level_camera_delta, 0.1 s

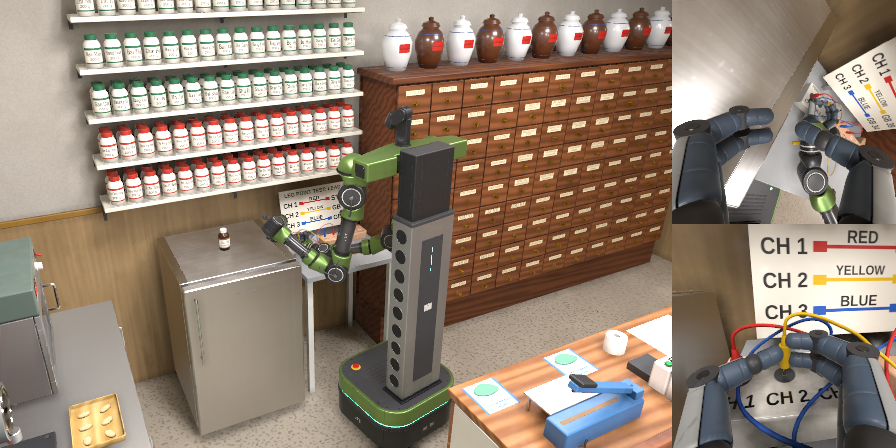R -199 1308 2733, -35 -4 93, 93 -8 35, 2, tips 0 -9 127, 12 10 130, -12 11 131. L -284 1171 2472, -19 73 66, 51 -50 70, 21, tips 0 20 130, 12 -18 130, -12 -18 131. Base. Camera 1385, 0 41 91, 100 0 0

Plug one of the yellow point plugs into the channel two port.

R500507500500500500498t500512492i500489493m500487492 L500500500500500500499t500500500i500499500m500500500 B500500500
